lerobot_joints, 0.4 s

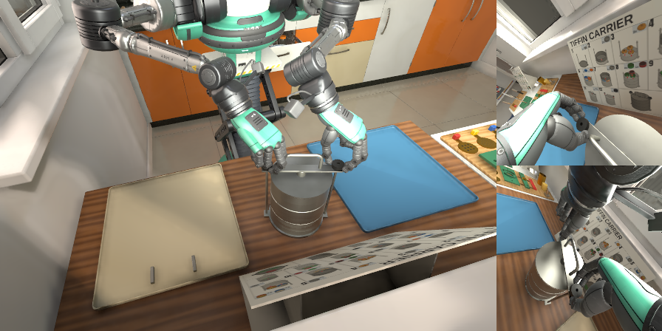R joints 108 49 -107 94 85 -45 20, 593 -154 204, 0 1 -100, 87 50 1, 25, tips 14 26 125, 24 67 125, 7 67 125, -10 40 66, -21 39 60. L joints 93 -5 -86 45 48 -91 90, 654 -5 205, 0 1 -100, -75 -66 0, 24, tips 15 -28 125, 24 -67 126, 7 -67 126, -10 -40 66, -21 -39 59. Torso joints 254. Base. Camera 987 -325 624, -68 22 -70, 35 94 -5
{"right_j1.pos": 107.9, "right_j2.pos": 48.8, "right_j3.pos": -107.2, "right_j4.pos": 94.1, "right_j5.pos": 85.4, "right_j6.pos": -44.9, "right_j7.pos": 19.5, "right_grip.pos": 26, "right_thumb_x.pos": 14.3, "right_thumb_y.pos": 26.4, "right_thumb_z.pos": 125.0, "right_index_x.pos": 24.0, "right_index_y.pos": 66.8, "right_index_z.pos": 125.3, "right_middle_x.pos": 6.7, "right_middle_y.pos": 66.7, "right_middle_z.pos": 125.2, "right_ring_x.pos": -9.5, "right_ring_y.pos": 39.6, "right_ring_z.pos": 65.6, "right_little_x.pos": -21.1, "right_little_y.pos": 39.0, "right_little_z.pos": 59.6, "left_j1.pos": 93.3, "left_j2.pos": -4.9, "left_j3.pos": -86.1, "left_j4.pos": 44.8, "left_j5.pos": 47.6, "left_j6.pos": -91.3, "left_j7.pos": 90.1, "left_grip.pos": 25, "left_thumb_x.pos": 14.9, "left_thumb_y.pos": -27.8, "left_thumb_z.pos": 124.9, "left_index_x.pos": 23.8, "left_index_y.pos": -66.6, "left_index_z.pos": 125.6, "left_middle_x.pos": 6.6, "left_middle_y.pos": -66.6, "left_middle_z.pos": 125.8, "left_ring_x.pos": -9.8, "left_ring_y.pos": -39.9, "left_ring_z.pos": 66.0, "left_little_x.pos": -21.0, "left_little_y.pos": -38.8, "left_little_z.pos": 59.4, "t1.pos": 254.4, "forward.pos": 0.0, "left.pos": 0.0, "turn_left.pos": 0.0}

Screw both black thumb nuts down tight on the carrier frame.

{"right_j1.pos": 107.9, "right_j2.pos": 48.9, "right_j3.pos": -107.2, "right_j4.pos": 94.2, "right_j5.pos": 85.4, "right_j6.pos": -44.8, "right_j7.pos": 19.6, "right_grip.pos": 19, "right_thumb_x.pos": 14.5, "right_thumb_y.pos": 27.0, "right_thumb_z.pos": 123.9, "right_index_x.pos": 23.5, "right_index_y.pos": 62.0, "right_index_z.pos": 125.4, "right_middle_x.pos": 6.7, "right_middle_y.pos": 61.6, "right_middle_z.pos": 125.4, "right_ring_x.pos": -9.6, "right_ring_y.pos": 39.8, "right_ring_z.pos": 65.3, "right_little_x.pos": -20.8, "right_little_y.pos": 38.9, "right_little_z.pos": 59.4, "left_j1.pos": 93.3, "left_j2.pos": -4.8, "left_j3.pos": -86.1, "left_j4.pos": 44.9, "left_j5.pos": 47.6, "left_j6.pos": -91.3, "left_j7.pos": 90.1, "left_grip.pos": 7, "left_thumb_x.pos": 15.4, "left_thumb_y.pos": -33.8, "left_thumb_z.pos": 123.8, "left_index_x.pos": 23.5, "left_index_y.pos": -62.5, "left_index_z.pos": 125.0, "left_middle_x.pos": 6.6, "left_middle_y.pos": -61.7, "left_middle_z.pos": 125.5, "left_ring_x.pos": -9.8, "left_ring_y.pos": -39.8, "left_ring_z.pos": 65.9, "left_little_x.pos": -20.7, "left_little_y.pos": -38.8, "left_little_z.pos": 59.5, "t1.pos": 254.3, "forward.pos": -0.1, "left.pos": 0.1, "turn_left.pos": 0.0}
